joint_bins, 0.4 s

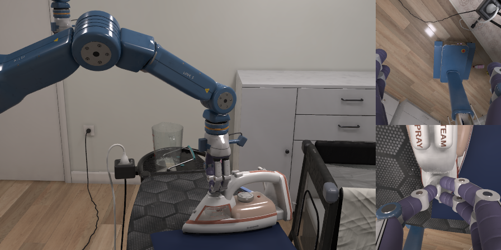R joints 134 44 70 -33 -59 94, 550 -543 998, 0 1 -100, -35 -94 0, 2, tips 0 -10 145, 12 10 147, -12 8 147. L joints 161 0 86 0 -74 90, 547 225 1241, 0 0 -100, 0 -100 0, 126, tips 0 75 145, 12 -74 147, -12 -74 147. Torso joints 783. Camera -176 -1224 1472, 65 70 -30, 73 -68 1

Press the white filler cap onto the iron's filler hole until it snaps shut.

123 128 127 130 131 126 0 128 128 128 128 128 128 128 128 128 127 128 127 128 128 128 255 128 128 128 128 128 128 128 128 128 128
